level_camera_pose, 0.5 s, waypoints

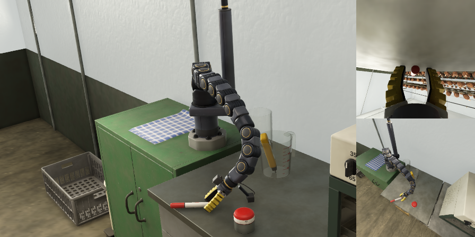R 25 838 1350, -71 71 6, -8 0 -100, 42. Camera 856, -3 37 93, 100 9 0
R506709587429571506492500400042

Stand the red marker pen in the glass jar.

R506709587430571505492500400002
